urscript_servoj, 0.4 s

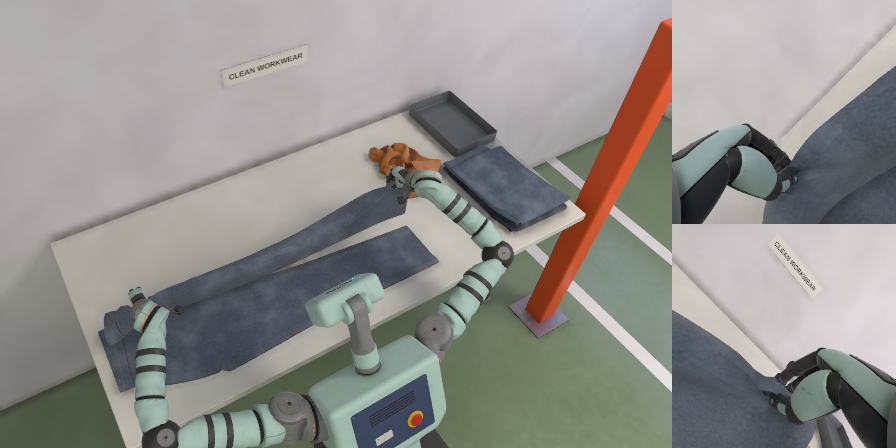R joints 124 104 -68 98 104 -75 52, 641 -413 199, 34 -2 -94, 94 -6 34, 0, tips 14 37 102, 22 47 105, 3 47 104. L joints 107 108 -60 102 98 -66 53, 641 431 149, 34 3 -94, -94 -10 -34, 1, tips 12 -37 102, 15 -50 105, 4 -49 104. Torso joints 41. Base. Camera -413 490 1554, 55 -36 -75, -52 -85 3
servoj([2.1662, 1.8209, -1.1945, 1.7018, 1.8120, -1.3116, 0.9072]) # right
rq_move(255) # right
set_thumb([0.014, 0.037, 0.102]) # right
set_index([0.022, 0.047, 0.105]) # right
set_middle([0.003, 0.047, 0.104]) # right
servoj([1.8738, 1.8905, -1.0551, 1.7798, 1.7065, -1.1513, 0.9317]) # left
rq_move(253) # left
set_thumb([0.012, -0.037, 0.102]) # left
set_index([0.015, -0.050, 0.105]) # left
set_middle([0.004, -0.049, 0.104]) # left
set_torso([0.041])
set_base([0.000, 0.000, 0.0000])

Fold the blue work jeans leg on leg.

servoj([2.1616, 1.8084, -1.1981, 1.6864, 1.8074, -1.3073, 0.9013]) # right
set_thumb([0.016, 0.058, 0.091]) # right
set_index([0.017, 0.032, 0.097]) # right
set_middle([0.004, 0.041, 0.101]) # right
servoj([1.8712, 1.8784, -1.0576, 1.7667, 1.7004, -1.1475, 0.9277]) # left
rq_move(255) # left
set_thumb([0.016, -0.058, 0.091]) # left
set_index([0.017, -0.032, 0.097]) # left
set_middle([0.004, -0.043, 0.101]) # left
set_base([-0.033, 0.000, 0.0000])
